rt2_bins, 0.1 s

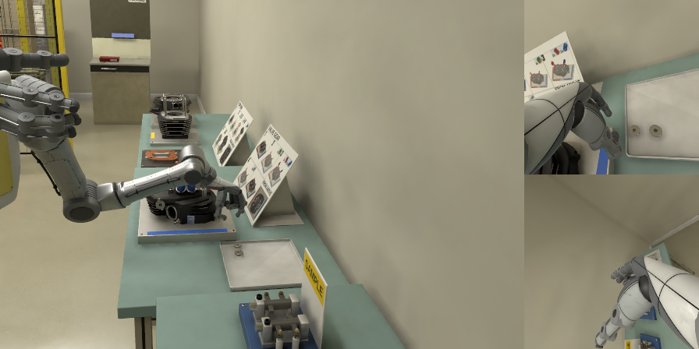R 529 -141 673, 67 74 -5, 66 -63 -40, 104, tips 9 -10 133, 25 112 135, 7 113 135, -11 113 131. L 348 712 98, 17 -8 -98, -53 -85 -2, 19, tips 16 -26 122, 17 -75 124, 6 -47 80, -11 -43 71. Base. Camera 989 -608 790, -36 87 -35, 92 40 5

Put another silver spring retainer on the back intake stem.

0 128 128 128 128 128 128 0 128 128 128 128 128 128 128 128 128 128 128 128 130 127 120 129 128 126 208 128 128 128 128 128 128 128 128 128 128 128 128 128 128 128
